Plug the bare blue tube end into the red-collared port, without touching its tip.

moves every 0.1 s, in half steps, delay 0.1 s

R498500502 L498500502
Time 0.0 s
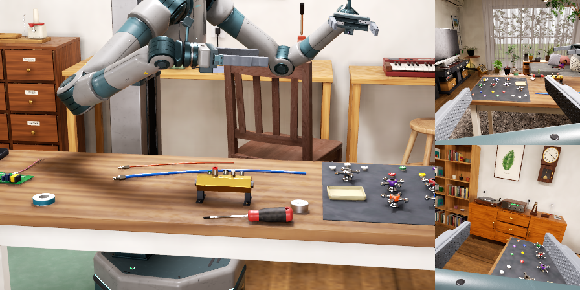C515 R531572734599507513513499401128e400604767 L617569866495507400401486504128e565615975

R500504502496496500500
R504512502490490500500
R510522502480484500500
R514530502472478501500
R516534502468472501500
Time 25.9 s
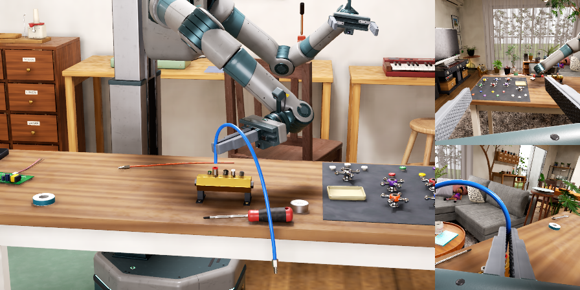C515 R499617672421515441440500580007e489555734 L617569866495507400401486504128e565615976

hold
hold
R498502502
R498506500
R498510500
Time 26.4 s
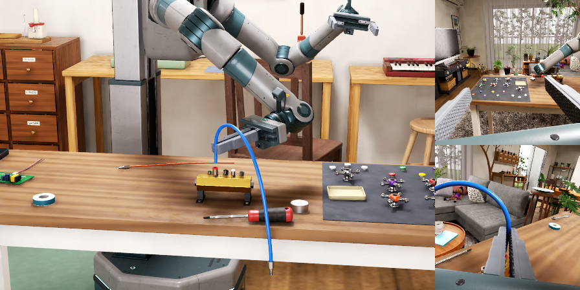C515 R499617672421515441440500580007e489555734 L617569866495507400401486504128e565615976

R498512502
R498512502
R498510502
R498508502
R500506502
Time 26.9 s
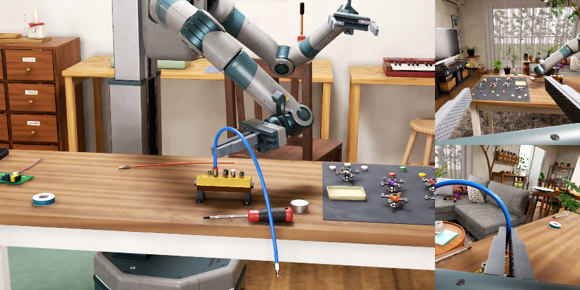C515 R499619671421515441440500580007e490556734 L617569866495507400401486504128e565615976

R500508502
R500510502
hold
hold
R498502502500498498500
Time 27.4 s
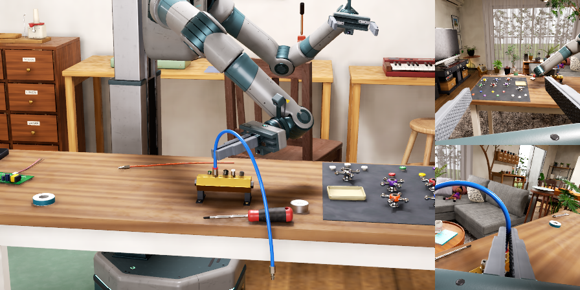C515 R499621672421515441440500580007e491557735 L617569866495507400401486504128e565615976

hold
hold
hold
hold
hold
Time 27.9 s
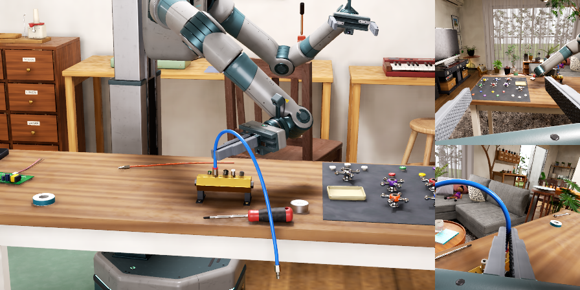C515 R499621672421515440440500580007e490557735 L617569866495507400401486504128e565615976

R500502500
R500506500
R500510502
R500514502
R498516500
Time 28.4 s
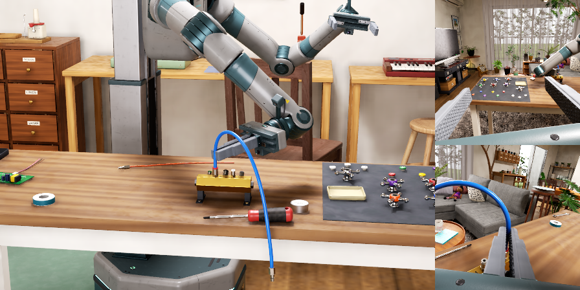C515 R499621672421515440440500580007e491558735 L617569866495507400401486504128e565615976

R498518500
R498516500
R500518500
R500520500
R500524500
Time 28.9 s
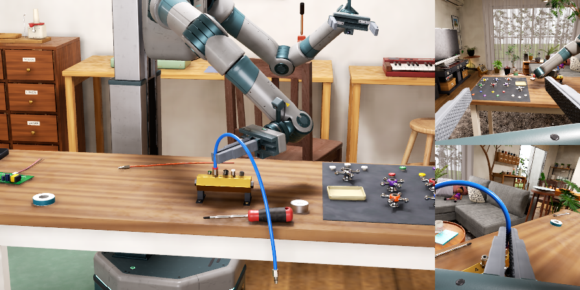C515 R499623672421514440440501580007e492560736 L617569866495507400401486504128e565615975

R500526500
R500528500
R500528500
R500530500
R498502498500500500500
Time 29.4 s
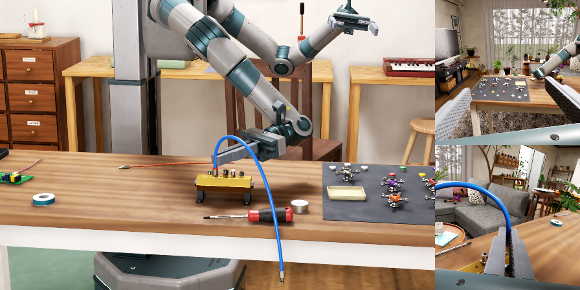C515 R499625672421513440440501580007e494561736 L617569866495507400401486504128e565615975

R498496498
hold
hold
hold
hold
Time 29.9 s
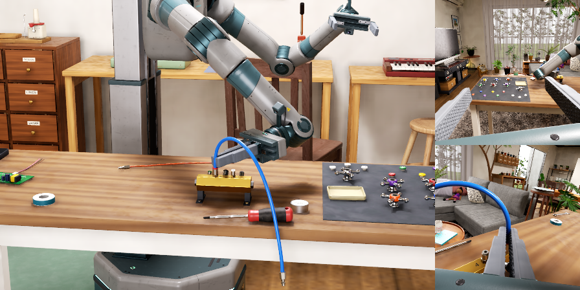C515 R499625672421513440440500580007e493561736 L617569865495507400401486504128e565615976

R498492498
R498490498
R498488498
hold
hold
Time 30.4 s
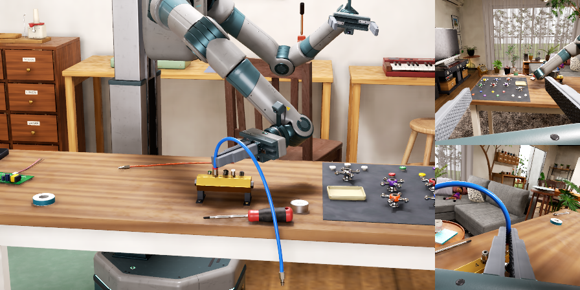C515 R499625672421514441440500580007e492560736 L617569865495507400401486504128e565615976

hold
L498502504
hold
R498498504500500500500
hold
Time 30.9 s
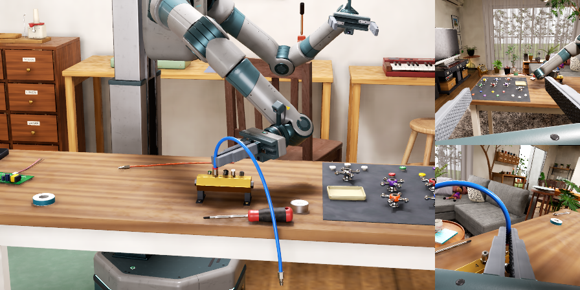C515 R499625672421514441440500580007e492560736 L617569865495507400401486504128e565615976

hold
hold
hold
hold
hold
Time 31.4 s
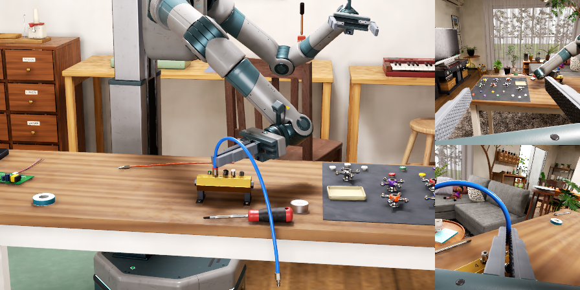C515 R499625672421514440440500580007e492560735 L617569865495507400401486503128e565615976

hold
R498500502500500500527
hold
hold
R500500502
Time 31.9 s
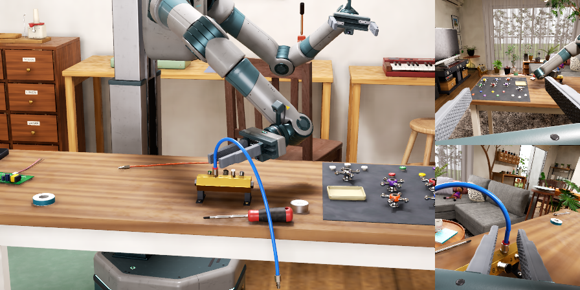C515 R499625672421514440440499580034e492560735 L617569866495507400401486504128e565615976

R502498504498500500516
R510494508496500500500
R524486517
R547470535496500502500
R565454551e548462517
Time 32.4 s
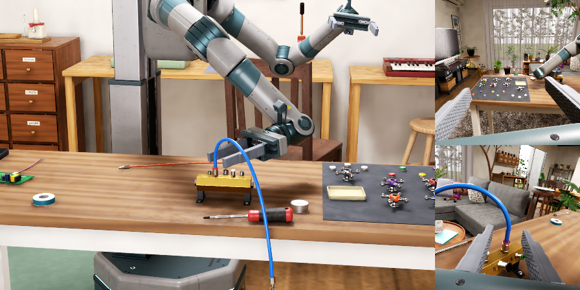C515 R501623673421513440440501580050e494560736 L617569865495507400401486504128e565615976

R565430553e558430519
R555414547500500500500e558406517
R535414533e540410515 Le506496498
R520432520e526432511
R508460508e514462508
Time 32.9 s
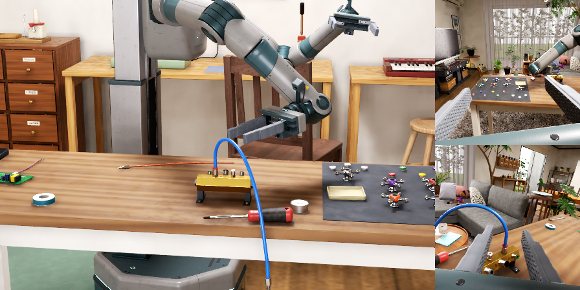C515 R513608682421513440439501579050e503544739 L617569866495507400401486504128e565615976

Re510482506
hold
hold
hold
hold
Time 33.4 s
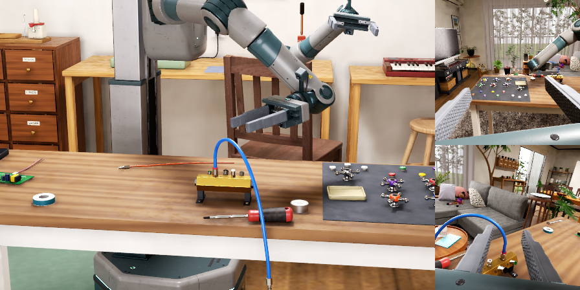C515 R514605682421513440440500580050e504542740 L617569865495507400401486504128e565615976

hold
hold
hold
hold
hold
